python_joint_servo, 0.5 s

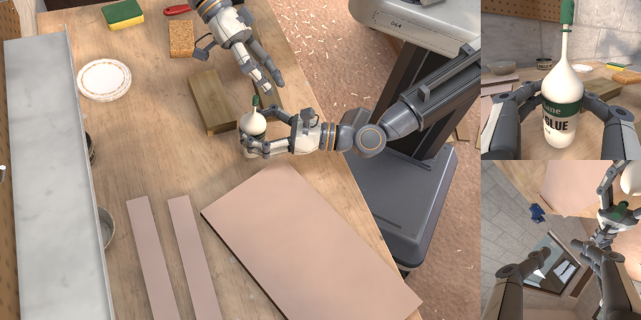R joints 37 96 147 64 -108 131, 576 -302 1135, 30 84 -45, -75 -8 -65, 37, tips 0 -24 146, 12 23 147, -12 37 147. L joints -33 68 128 109 -41 -30, 556 -337 957, 32 -94 -9, -95 -32 -2, 42, tips 0 31 144, 12 -27 146, -12 -28 146. Torso joints 673. Camera 1106 -106 1780, -49 -22 -85, -47 88 5
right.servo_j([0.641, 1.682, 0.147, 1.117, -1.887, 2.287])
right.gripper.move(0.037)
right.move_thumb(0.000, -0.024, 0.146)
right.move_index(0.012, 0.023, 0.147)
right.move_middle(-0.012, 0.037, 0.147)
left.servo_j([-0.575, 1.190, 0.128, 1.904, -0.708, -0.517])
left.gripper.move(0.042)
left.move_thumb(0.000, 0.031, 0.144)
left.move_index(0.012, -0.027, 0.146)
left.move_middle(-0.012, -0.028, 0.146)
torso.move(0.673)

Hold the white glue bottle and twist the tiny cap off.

right.servo_j([0.440, 1.855, 0.132, 0.308, -1.858, 2.498])
right.gripper.move(0.023)
right.move_thumb(0.000, -0.020, 0.144)
right.move_index(0.012, 0.020, 0.146)
right.move_middle(-0.012, 0.025, 0.146)
left.servo_j([-0.576, 1.188, 0.128, 1.905, -0.707, -0.519])
left.gripper.move(0.026)
left.move_thumb(0.000, 0.000, 0.132)
left.move_index(0.012, 0.000, 0.136)
left.move_middle(-0.012, -0.003, 0.139)
